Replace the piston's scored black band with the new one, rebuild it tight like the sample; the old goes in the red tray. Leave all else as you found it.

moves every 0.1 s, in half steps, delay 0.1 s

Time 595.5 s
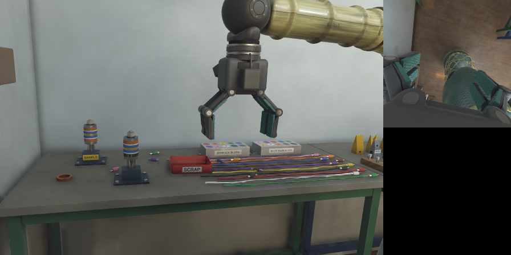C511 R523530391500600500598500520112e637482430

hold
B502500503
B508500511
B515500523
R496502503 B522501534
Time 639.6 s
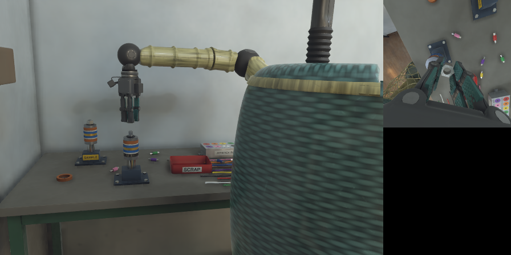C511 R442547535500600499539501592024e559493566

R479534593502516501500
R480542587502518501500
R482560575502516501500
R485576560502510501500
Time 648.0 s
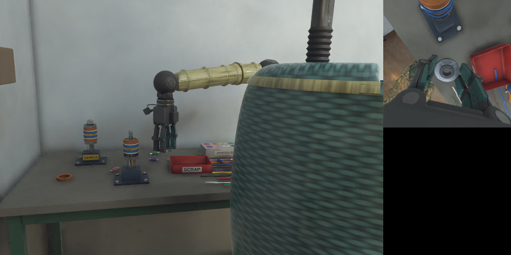C511 R478572516500600500553500585052e584502573

R501602498
R500592500
R498568499
R498540499
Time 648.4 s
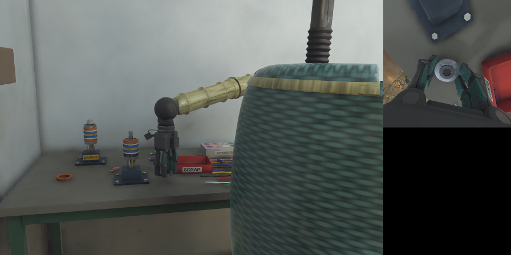C511 R479597516501600500553500585052e580512575

R501516498
R501502498
hold
hold
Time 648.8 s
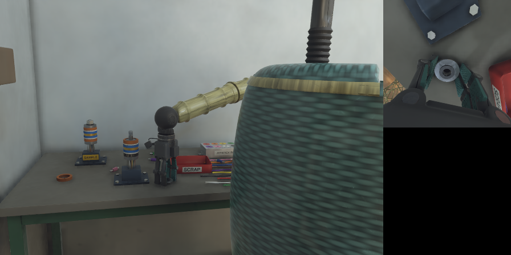C511 R479601515500600500553500585052e580513575

R500500500500500500514
hold
hold
hold
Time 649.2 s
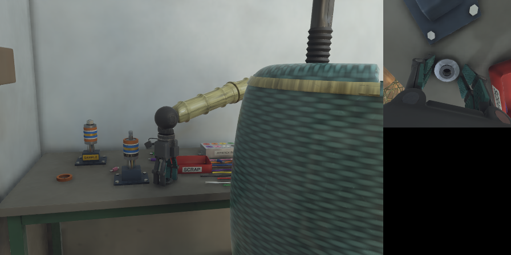C511 R479601516500600500553500585066e580513575

hold
hold
R501474498
R501446498e514484499
R499420497e515476497
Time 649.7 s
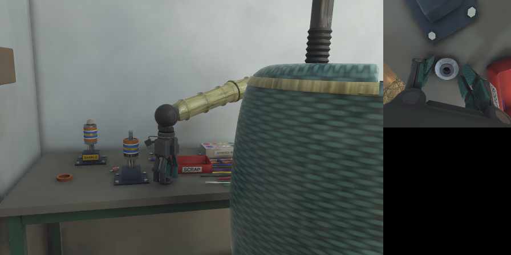C511 R479597516500600500553500585066e580512575

R498404499e515468494
R498396499
R496396498
R487398500
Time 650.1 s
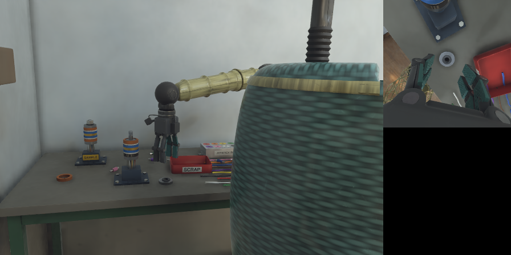C511 R479576516500600500553500585066e584505573

R472404501
R450414504
R430428507500500500508
R413446509e430470482
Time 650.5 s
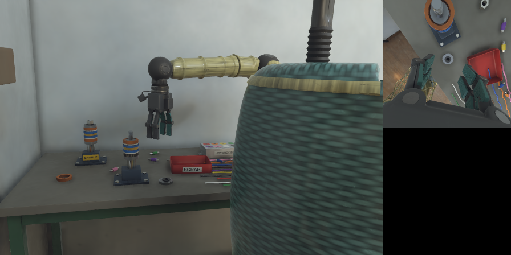C511 R468554517500600500553500585068e577493569

R406464510e421480482
R409478512e424486481
R420492509
R447524505
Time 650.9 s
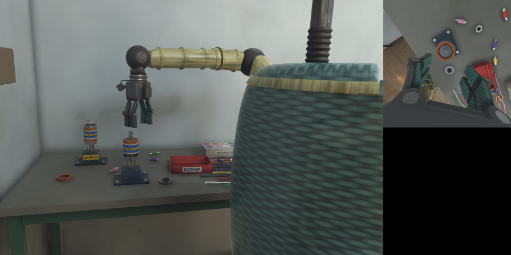C511 R451548519500600500553500585074e564490567

R471556503
R490582501
R497594501
R500580500
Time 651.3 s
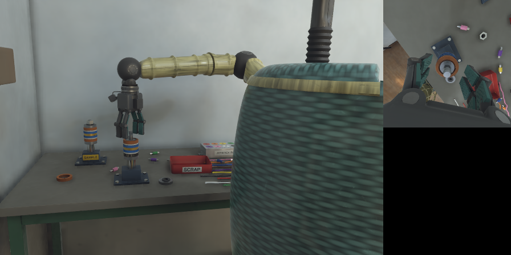C511 R445564520500600500553500585074e556495567

R501556498
R503528499
R501508498
hold
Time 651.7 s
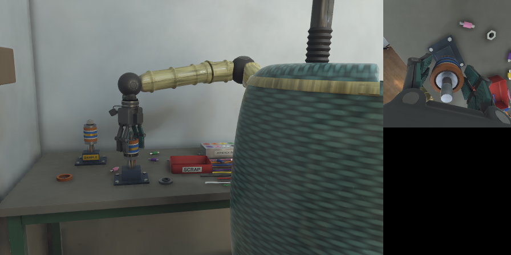C511 R445572520500600500553500585074e555498567

hold
R500498500500500500477
hold
hold
hold
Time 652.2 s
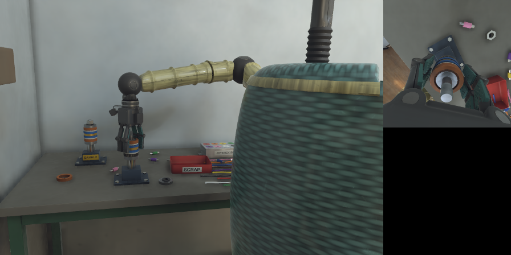C511 R445572520500600500553500585055e556498567

hold
R499500497500500500494
hold
hold
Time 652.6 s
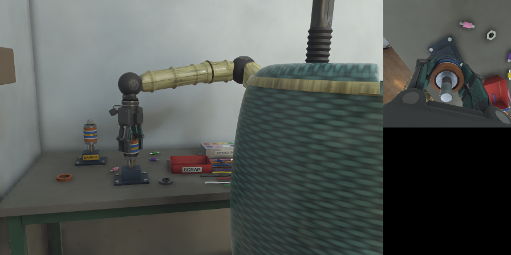C511 R445572520500600500553500585055e556498567

R500500500
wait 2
R500484500
R500464500
R499440497
R501426498
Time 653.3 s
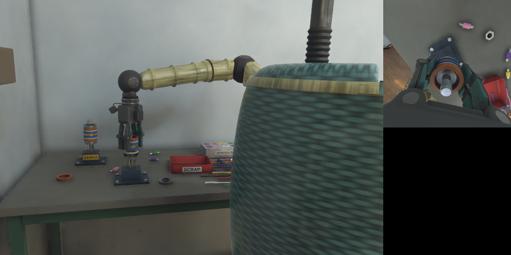C511 R445568520500600500553500585055e556497567

R502416501e507472492
R503416506e508476493
R507442524
R516476545
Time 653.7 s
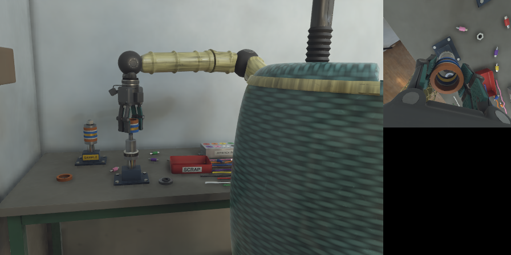C511 R445551521500600500553500585055e558491566

R523504570
R528520586
R531534590
R529546584
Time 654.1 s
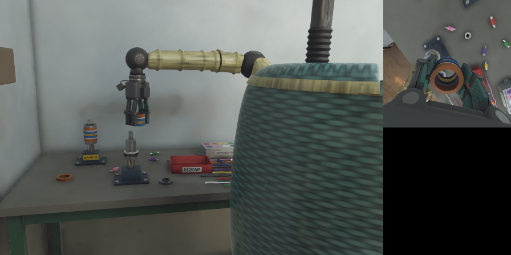C511 R450550535500600500553501585055e567494568

R523562570
R519576553
R511590534
R505596516
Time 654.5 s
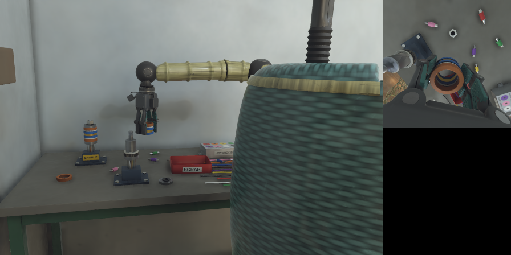C511 R456564551500600499553501585055e575501572

R502600505e497542510
R500598500e491544509
R501594498
R501586498
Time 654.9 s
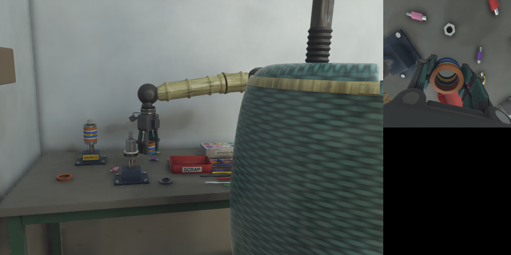C511 R457586554500600500553500585055e575510574

R499562497
R499534497
R501514498
hold
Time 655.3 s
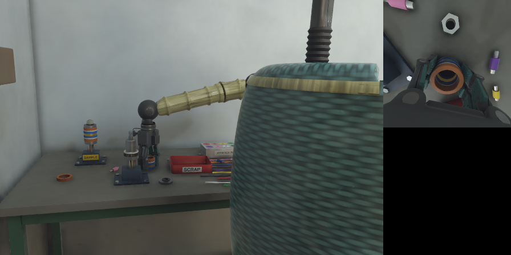C511 R457601554500600500553500585055e573515575

hold
R498500499500500500514
hold
hold
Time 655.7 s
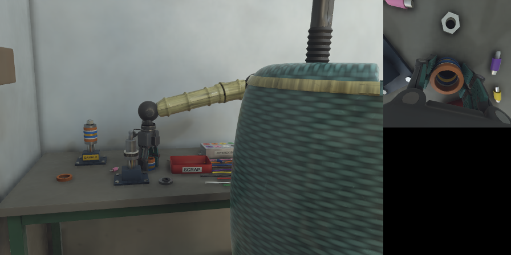C511 R457601554500600500553500585070e573516575

R501498498
hold
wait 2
R500474500
R500444500
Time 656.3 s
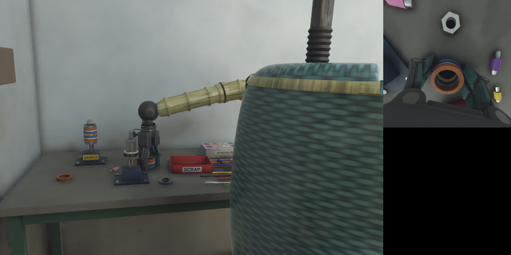C511 R457601554500600500553500585069e574515575

R499416497
R500400496
R499392497e508466493
R498392495e504468493
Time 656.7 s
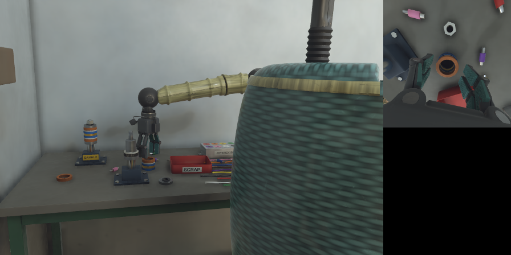C511 R457581553499600500553500585069e576507573

R495396484
R490402469
R481414444
R473430424501500498505
